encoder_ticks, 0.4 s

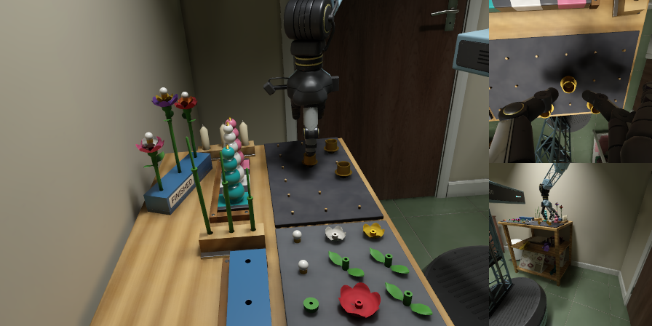R joints -25 72 71 113 100 -69 -23, 234 575 883, 4 -2 -100, 91 -41 5, 44, tips 0 -35 176, 30 124 157, 0 32 178, -30 123 159. Torso joints 554. Base. Camera -502 951 1252, 86 -24 -46, -32 -94 -10
1766,2862,2859,3334,3182,1268,1790,44,0,-35,176,30,124,157,0,32,178,-30,123,159,554,0,0,2048

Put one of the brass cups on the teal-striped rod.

1764,2866,2854,3332,3179,1271,1794,43,0,-33,175,30,124,158,0,31,178,-30,125,156,553,0,0,2048
